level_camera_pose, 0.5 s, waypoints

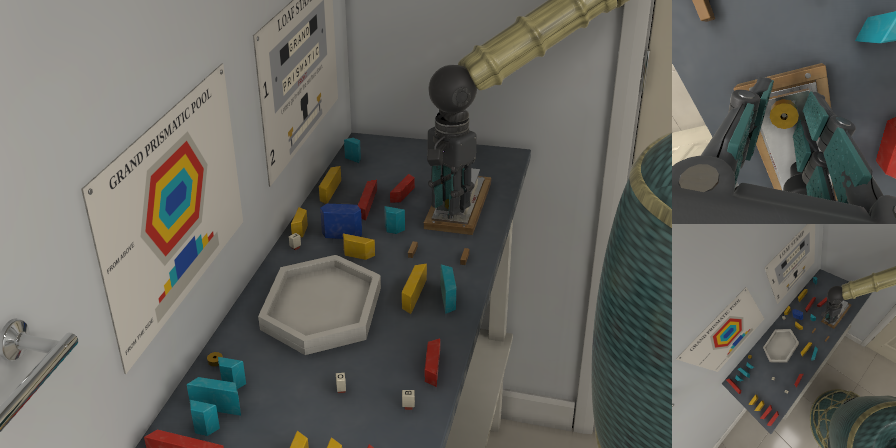R 178 880 1500, 0 100 0, -66 0 75, 32. Base. Camera 1791, -3 52 85, 100 5 0
R545720625500600500434500575032 B500500500

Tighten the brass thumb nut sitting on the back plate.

R545720625500600500400500497032
